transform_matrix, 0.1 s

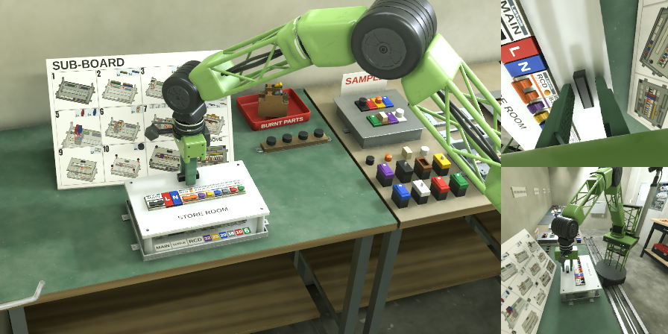R 976 119 76, 0 1 -100, 79 -62 0, 30. Base. Camera 176 1213 1165, 40 -68 -61, -84 -54 5
matrix: 0.619 0.785 0.004 0.976 0.785 -0.619 0.007 0.119 0.009 -0.001 -1.000 0.076; gripper: 0.030
base: 0.000 0.000 0.000

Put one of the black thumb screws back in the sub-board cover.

matrix: 0.616 0.788 0.004 0.976 0.788 -0.616 0.007 0.119 0.009 -0.001 -1.000 0.083
